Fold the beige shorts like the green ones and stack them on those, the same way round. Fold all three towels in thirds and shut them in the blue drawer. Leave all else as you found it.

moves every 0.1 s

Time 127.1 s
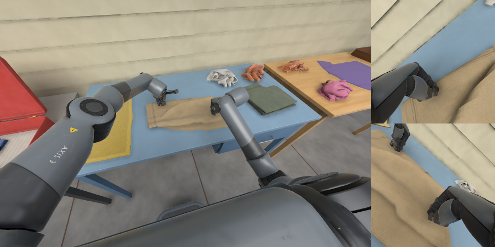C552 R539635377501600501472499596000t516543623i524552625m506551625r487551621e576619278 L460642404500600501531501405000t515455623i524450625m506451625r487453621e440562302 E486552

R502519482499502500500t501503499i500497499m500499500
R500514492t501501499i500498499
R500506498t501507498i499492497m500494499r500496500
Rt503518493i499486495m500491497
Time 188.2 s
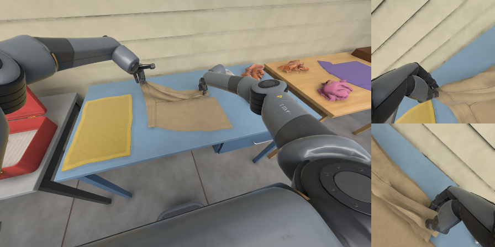C552 R527639433500600500467500595019t517527624i525562625m506563625r486563621e560565328 L436602406496598517526517405000t517459624i524443626m506442626r487451621e417531295 E486552

Rt500505500i499493500m500494500r501494499
Rt500505500i499493500m500494500r501494499
Rt500506499i499492499m500494499r501494500
Rt500506500i499492499m500494500
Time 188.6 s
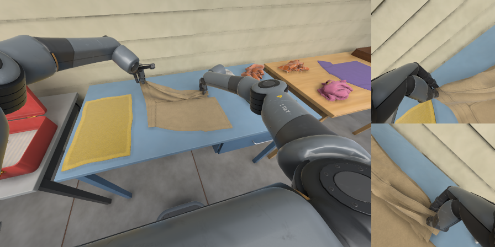C552 R526639433500600500467500594006t517532624i524554626m506556625r487556621e560565328 L436602406496598517526517405000t517459624i524443626m506442626r487451621e417531295 E486552

Rt500506500i499493499m500494500r500495500
Rt500506500m500494500r501494500
Rt500505499i500497499m500498499r501494500
Rt501517495i499491497m500495497
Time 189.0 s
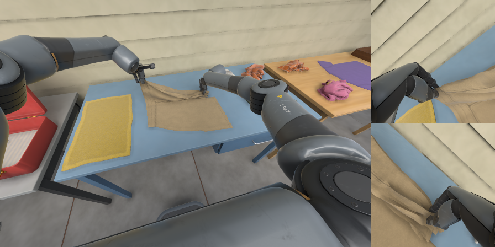C552 R526639433500600500467500595001t516532625i524550625m506551626r487549621e560565328 L436602406496598517526517405000t517459624i524443626m506442626r487451621e417531295 E486552

R501500500t503528490i499486494m500492496
Rt504535485i499482491m500489495
hold
R500500500
hold
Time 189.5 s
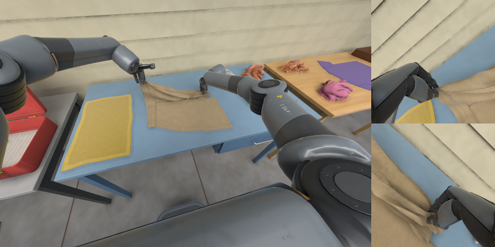C552 R527639434500600500467500595000t516534625i524549624m506551626r487547621e560565328 L436602406496598517526517405000t517459624i524443626m506442626r487451621e417531295 E486552

hold
hold
Rm500489494
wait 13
R500495500
R501489499
R502482499501500501500
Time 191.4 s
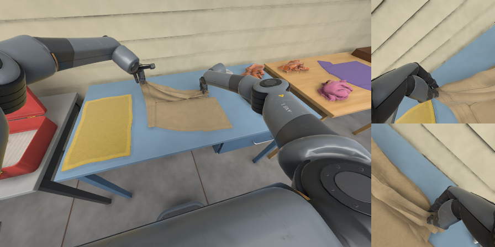C552 R527637433500600500467500595000t515534625i524549624m506551626r487547621e562564328 L436602406496598517526517405000t517459624i524443626m506442626r487451621e417531295 E486552

R502478499502500501500
R502475499502500501500
R502476499e511484499
R502475500502500500500
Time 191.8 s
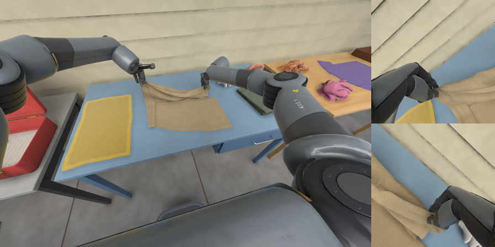C552 R528627433499600503467497594000t515534625i524549624m506551626r487547621e568558328 L436602406496598517526517405000t517459624i524443626m506442626r487451621e417531295 E486552

R502476500502500500500
R501481499501500501500
R501486499
R501492499
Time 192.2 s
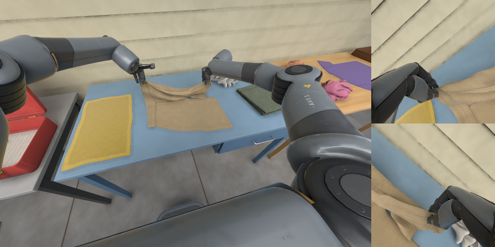C552 R528618433498600505468495595000t515535625i524549624m506552626r487547621e572554327 L436602406496598517526517405000t517459624i524443626m506442626r487451621e417531295 E486552

R500497500
hold
hold
hold
hold
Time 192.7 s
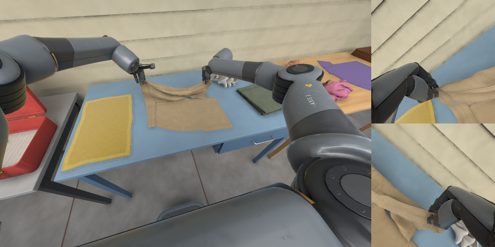C552 R528618433498600505468495595000t515535625i524549624m506552626r487547621e572553327 L436602406496598517526517405000t517459624i524443626m506442626r487451621e417531295 E486552

R501493499501500500500
R502484499502500501500
R504475499503501501500
R506469499504501501500
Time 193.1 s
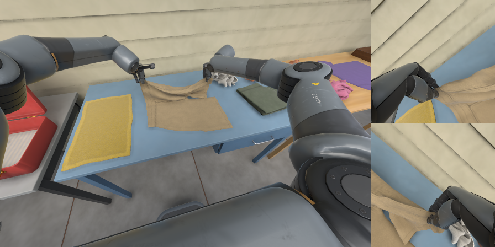C552 R529612433498600507468492595000t515535624i524549624m506552626r487547621e575551325 L436602406496598517526517405000t517459624i524443626m506442626r487451621e417531295 E486552

R506467498504501501500e513482494
R505466498503501501500
R504466498503501501500
R504466498504501502500
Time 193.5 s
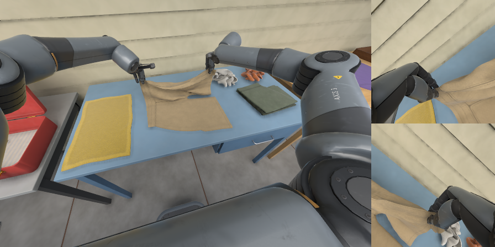C552 R531597433496599513470487594000t515535624i524549624m506552626r487547621e580543323 L436601406496598517526517405000t517459624i524443626m506442626r487451621e417531295 E486552

R503466498505502502500
R503466497505502501500
R502466496505501501500
R502467497505501502500
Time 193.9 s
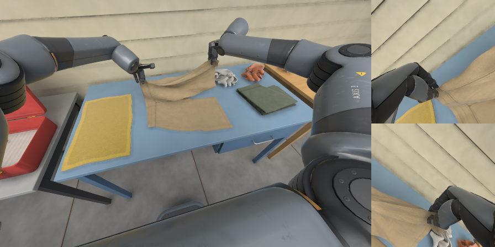C552 R533582432494598521473479594000t515535624i524549624m506552626r487547621e585539319 L436601406496598517526517405000t517459624i524443626m506442626r487451621e417531295 E486552

R501473497504502502500
R501481498
R501490499501500500500
hold
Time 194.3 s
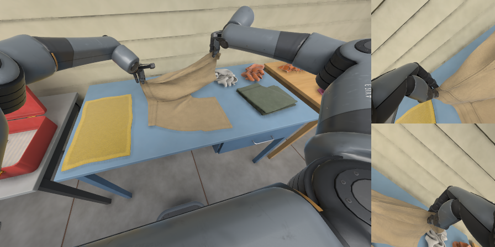C552 R533574431493597525475474593000t515535624i524549624m506552626r487547621e587537318 L436601406496598517526517405000t517459624i524443626m506442626r487451621e417531295 E486552

hold
hold
hold
hold
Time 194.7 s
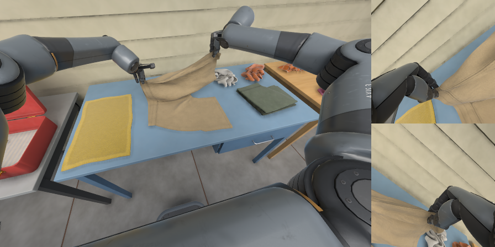C552 R533574431493597525475474593000t515535624i524549624m506552626r487547621e588537318 L436601406496598517526517405000t517459624i524443626m506442626r487451621e417530295 E486552

hold
hold
hold
hold
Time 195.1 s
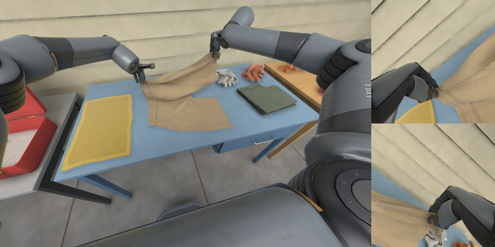C552 R533574431493597525475474593000t515535624i524549624m506552626r487547621e588537318 L436601406496598517526517405000t517459624i524443626m506442626r487451621e417530295 E486552

hold
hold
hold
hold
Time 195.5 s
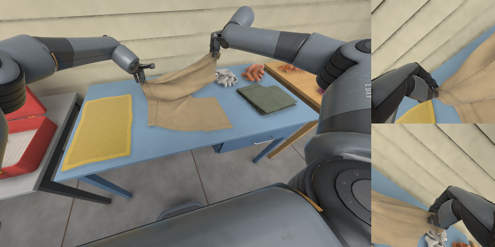C552 R533574431493597525474474593000t515535624i524549624m506552626r487547621e588537318 L436601406496598517526517405000t517459624i524443626m506442626r487451621e417530295 E486552

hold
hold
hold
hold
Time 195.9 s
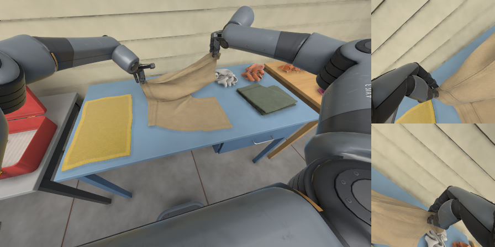C552 R533574431493597525474474593000t515535624i524549624m506552626r487547621e587537318 L436601406496598517526517405000t517459624i524443626m506442626r487451621e417530295 E486552

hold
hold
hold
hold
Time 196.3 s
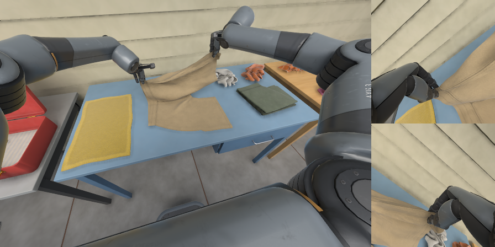C552 R533574431493597525474474593000t515535624i524549624m506552626r487547621e588537318 L436601406496598517526517405000t517459624i524443626m506442626r487451621e417530295 E486552

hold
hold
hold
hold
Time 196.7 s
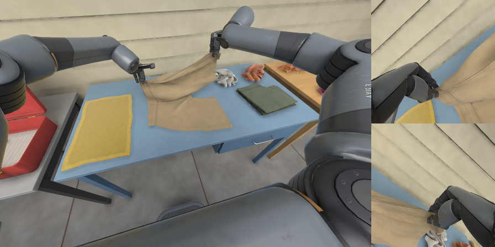C552 R533574431493597525475474593000t515535624i524549624m506552626r487547621e588537318 L436601406496598517526517405000t517459624i524443626m506442626r487451621e417530295 E486552

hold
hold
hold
R500505496501500500500 L501501495
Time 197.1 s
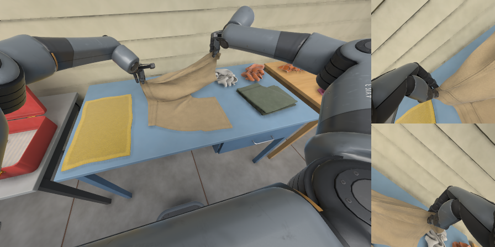C552 R533574431493597525475474593000t515535624i524549624m506552626r487547621e588537318 L436601406496598517526517405000t517459624i524443626m506442626r487451621e417530295 E486552

R501512493502500501500e508500495 L503504490501500500500
R503520489503500501500 L504506485502500501500
R505525486504500501500 L505508481502500501500
R505529483504500501500 L505509479502500501500
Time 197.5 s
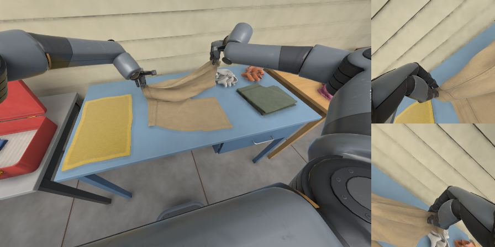C552 R534584426492595530475469592000t515535624i524549624m506552626r487547621e593539315 L438605400495598520526520406000t517459624i524443626m506442626r487451621e416526293 E486552

R505528483504500501500 L506510479502500501500
R504526483503500501500 L505511480502500501500
R504527483503500502500 L505512481502499501500
R504527482504500502500 L505512481502499500500
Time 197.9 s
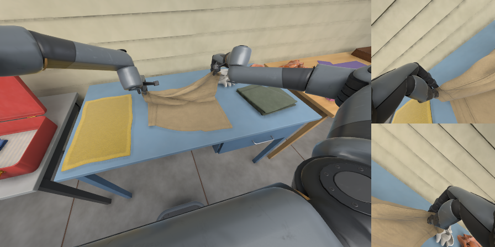C552 R536596419491593535476464590000t515535624i524549624m506552626r487547621e600544310 L441610391494597523526524406000t517459624i524443626m506442626r487451621e417520291 E486552

R505526481504499501500 L506512481502500500500
R506525480504499501500 L505513481502500501500
R506524479505500501500 L505515481502500501500
R505525479505500501500 L505516481502500501500
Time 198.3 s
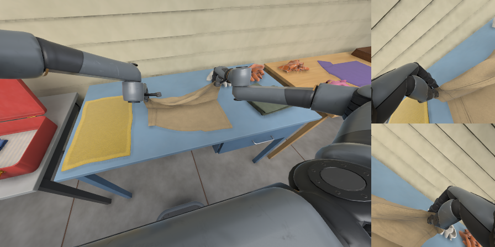C552 R538606410489590541476457587000t515535624i524549624m506552626r487547621e606551303 L443616383494596526526527407000t517459624i524443626m506442626r487451621e417518290 E486552

R505524479504500501500 L505515482502500501500
R506524479504500502500e509510487 L505516483502500501500
R506524478504500502500e509511486 L505517482502500501500
R506524478504499501500 L505517482502500501500e503506504
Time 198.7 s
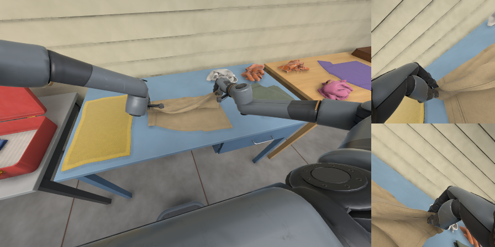C552 R541616401487587547478451584000t515535624i524549624m506552626r487547621e610556297 L446623376492595529525530408000t517459624i524443626m506442626r487451621e417520291 E486552

R506524478505499501500 L505517483502500501500
R506523479506500502500 L505518484503500501500
R505525479506500502500 L505520483503500501500
R505524479506500501500 L504519484503500501500
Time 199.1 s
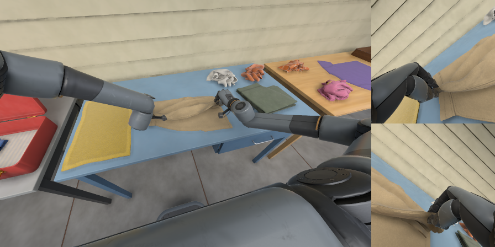C552 R543627392485583554479444580000t515535624i524549624m506552626r487547621e613564291 L448631369491594533525534409000t517459624i524443626m506442626r487451621e417524293 E486552

R505524479506500501500 L504519485503500501500
R504519483505500501500 L504515488
R503514488503500501500t506532486 L503511492502500500500
R501507494 L501506496
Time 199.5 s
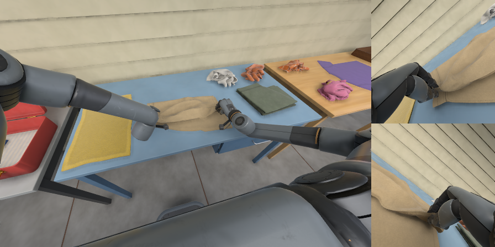C552 R545634386484579559480439576000t515535624i524549624m506552626r487547621e614569286 L449637364491593536524537410000t517459624i524443626m506442626r487451621e418529295 E486552

hold
hold
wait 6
R501499499t505528488i499486494m500491495r500502500
R501498498498500500500t503512495i500500499m500503498r499507500
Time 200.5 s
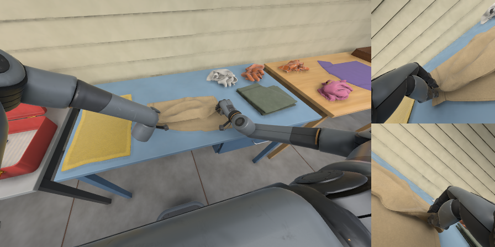C552 R545634386484579559480439576000t515535624i524549624m506552626r487548621e615569286 L449637364491593536524537411000t517459624i524443626m506442626r487451621e418530295 E486552

R501498497t502493499i501515501m500515499r498517501
R500498497498500499500t502485500i502523500m500522501r498519500
R501498497498500499500t502483500i502523498m500517499
R501498497498500499500t501489500i501514499m500508499r499508499
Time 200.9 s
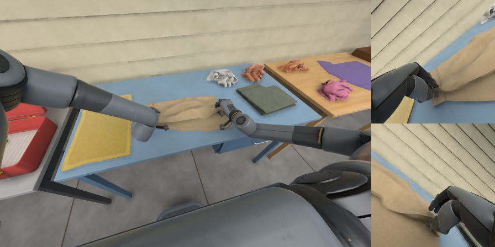C552 R546634385485581557479441578029t517524624i525568625m506571626r486566621e615567286 L449637364491593536524537411000t517459624i524442626m506442626r487451621e418530295 E486552

R500498497497500499500t500497500i500504500m500501499r499506500
R500498498
R501498498498500500500
R501498497498500500500
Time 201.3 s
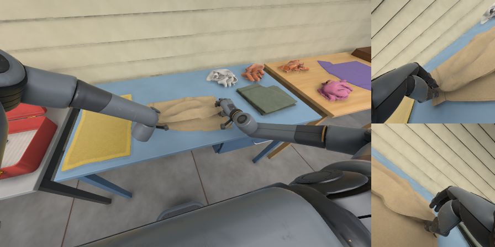C552 R546633383486583554479444580035t517521624i526572624m506572625r485572621e616565285 L449637364491593536524537411000t517459624i524442626m506442626r487451621e418530295 E486552

R500498497498500499500
R500498498498500499500
hold
R500500499
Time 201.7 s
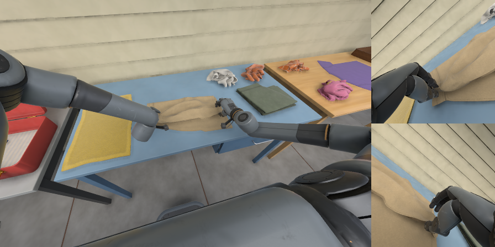C552 R546632383486585552478447582034t517521624i526572625m506572625r485572621e616563285 L449637364491593536524537411000t517459624i524443626m506442626r487451621e418530295 E486552

R500500499
hold
hold
R501495499497497499500
R501490497495494498500
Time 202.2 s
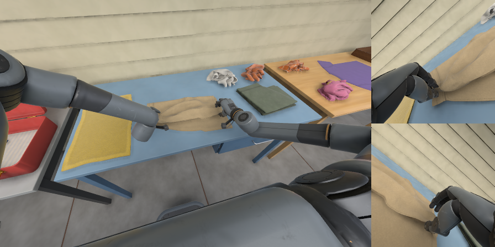C552 R546632382486586550476448582034t517521624i526572625m506572625r485572621e616562285 L449637364491593536524537411000t517459624i524443626m506442626r487451621e418530295 E486552

R501485495493490497500
R501483494491488497500
R500484495490487497500
R499488497490486496500
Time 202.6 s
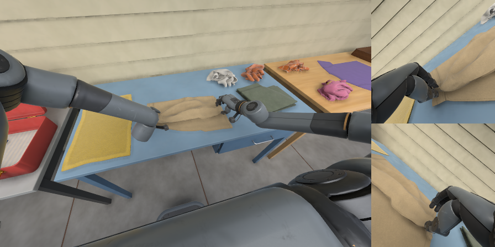C552 R546626380483592536460460583034t517521624i526572625m506572625r485572621e617551284 L449637364491593536524537411000t517459624i524443626m506442626r487451621e418530295 E486552

R498493499493485496500
R498497500495484496500
R497500500496484496500
R494499501497484496500
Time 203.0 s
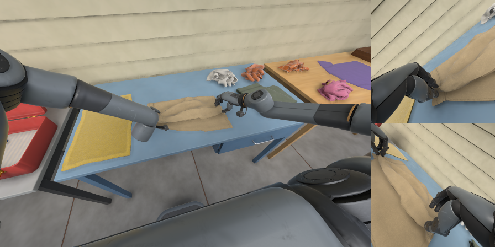C552 R545624379482595524439470574034t517521624i526572625m506572625r485572621e616550285 L449637364491593536524537411000t517459624i524442626m506442626r487451621e418530295 E486552

R493499501497484496500e496511509
R492499501496484496500
R492500501496484496500
R491499502497484496500
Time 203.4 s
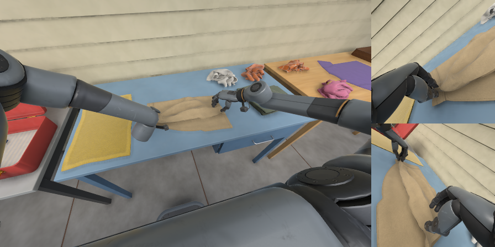C552 R542624379484598515421478558034t517521624i526572625m506572625r485572621e614554290 L449637364491593536524537411000t517459624i524442626m506442626r487451621e418529295 E486552

R491500501497484496500
R491499501497484496500
R492500501496484496500
R493500501496484496500
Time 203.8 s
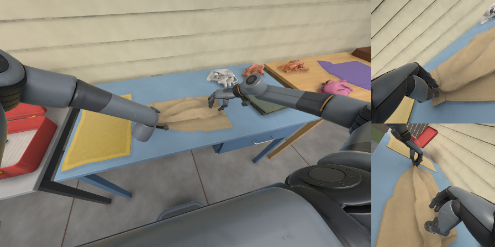C552 R538624379487599507408486538034t517521624i526572625m506572625r485572621e610558297 L449637364491593536524537411000t517459624i524442626m506442626r487451621e418529295 E486552

R494500501498484496500
R495500501499483496500
R496501500499483497500
R496503500499484497500
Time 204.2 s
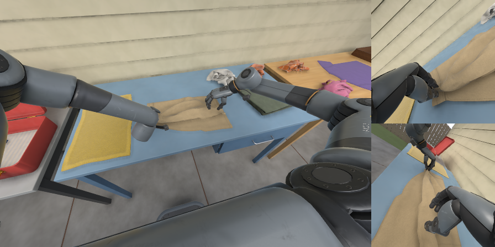C552 R536624379492600502401491514034t517521624i526572625m506572625r485572621e605562304 L449637364491593536524537411000t517459624i524442626m506442626r487451621e418529295 E486552

R496505500500484496500
R496506500500483496500
R496506500500483497500
R497507500500484497500
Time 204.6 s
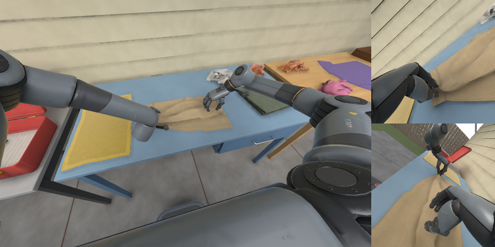C552 R535627379497600500401497488034t517521624i526572625m506572625r485572621e598565310 L449637364491593536524537411000t517459624i524443626m506442626r487451621e418529295 E486552

R498506500500487497500
R498504500500491498500
R499502500500495499500
R500500500
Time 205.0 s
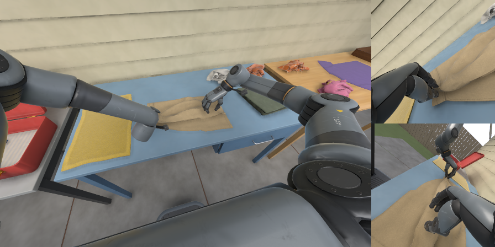C552 R534629379499600500404499474034t517521624i526572625m506572625r485572621e594566313 L449637364491593536524537411000t517459624i524443626m506442626r487451621e418529295 E486552

hold
hold
Rt500499500i500502501m500499500
Rt500492501i501510502m500492496r500495498
Rt500480501i502518502m500478480r502478485
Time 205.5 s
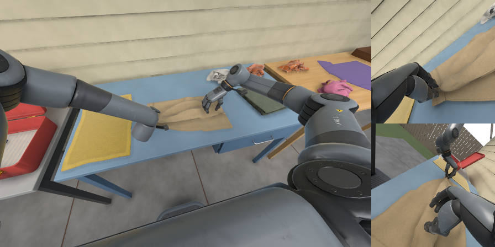C552 R535629379500600500404500474039t517517624i526578626m506567622r485569620e594566313 L449637364491593536524537411000t517459624i524443626m506442626r487451621e418529295 E486552

Rt500471499i502527499m500473460r502468464
Rt501477498i502524497m500481460r501475455
Rt500483497r500490462
Rt500492498m500499488r500500481
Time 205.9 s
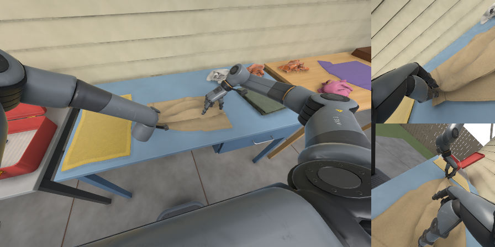C552 R535629379500600500404500474068t517489622i529605624m506543579r487540571e594566313 L449637364491593536524537411000t517459624i524443626m506442626r487451621e418529295 E486552

Rr500501492
Rm500500497
Rt500505501i499495501
R499501500t500511502i499489502
R499502500500501500500i499489501
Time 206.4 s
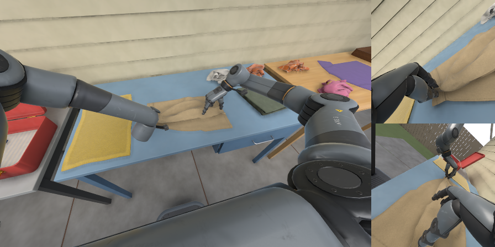C552 R534629379500600500404500474063t517492623i528600625m506543575r487540567e594566313 L449637364491593536524537411000t517459624i524443626m506442626r487451621e418529295 E486552

R498502500t500512501i499488500
R498502500t500511500i499490500
R498503500t500510500i499489500
R498503499500501500500t500510500i499489500
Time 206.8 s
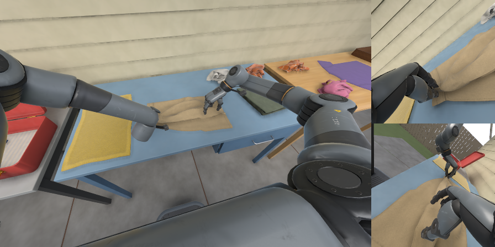C552 R534630379500600500403500474042t517506624i527586625m506543575r487540567e593566313 L449637364491593536524537411000t517459624i524443626m506442626r487451621e418529295 E486552

R498503499t500510500i499490500
R499503500500501501500t500509500i499489500
R499503500t500508500i499495500
R499503500t500507500i500495500
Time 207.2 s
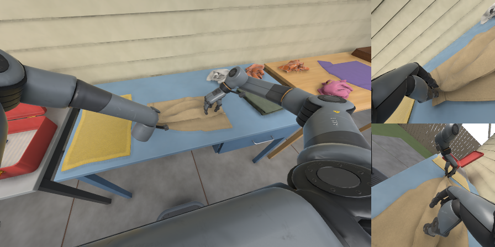C552 R533632379499600500403499476025t517517624i526573625m506543575r487540567e593567313 L449637364491593536524537411000t517459624i524443626m506442626r487451621e418529295 E486552

R499503500500501500500t500503499i499492498m500500499r500500499
R499503500t500499500i500498500r500499500
R499503499t500501500i500499500r500499500
R499504499500501500500i500503501r500500501
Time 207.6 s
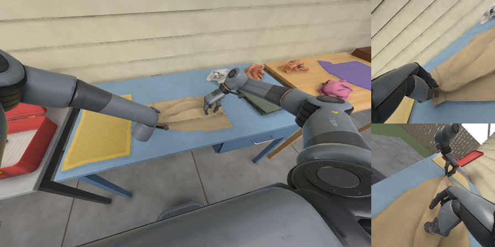C552 R533633379499600500403499477021t517519624i526569625m506543575r487540567e593568313 L449637364491593536524537411000t517459624i524443626m506442626r487451621e418529295 E486552

R499504500r500501500
R500503500
R500503500500501500500
R500503500
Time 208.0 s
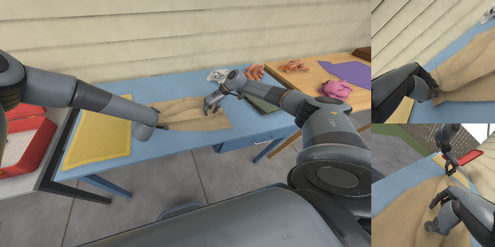C552 R532635379499600500402499478020t517521624i526571625m506543574r487541567e593569313 L449637364491593536524537411000t517459624i524443626m506442626r487451621e418529295 E486552

R499503500
R499503500500501500500
R499504500
R500503500500501500500
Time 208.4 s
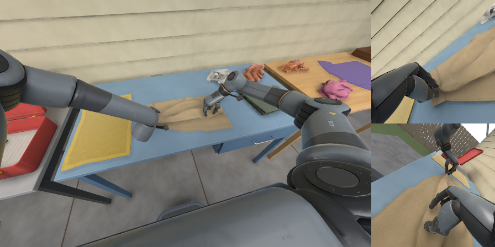C552 R532636379499600499402499479020t517521624i526571625m506543574r487541567e593569313 L449637364491593536524537411000t517459624i524443626m506442626r487451621e418529295 E486552

R500503500
R500503500500501500500
hold
R500501500
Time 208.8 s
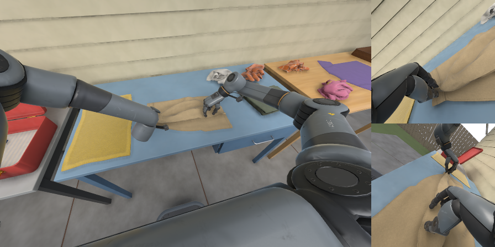C552 R532637379499600499402499480020t517521624i526571625m506543574r487541567e593570313 L449637364491593536524537411000t517459624i524443626m506442626r487451621e418529295 E486552

hold
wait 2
R500501499
R500503499
R500504500
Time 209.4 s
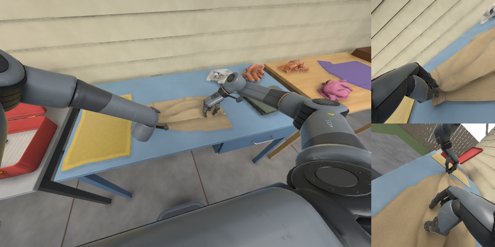C552 R532638379499600499402499480020t517521624i526571625m506543574r487541567e593570313 L449637364491593536524537411000t517459624i524443626m506442626r487451621e418529295 E486552

R500505500
R500504500
R500503500
R500502500
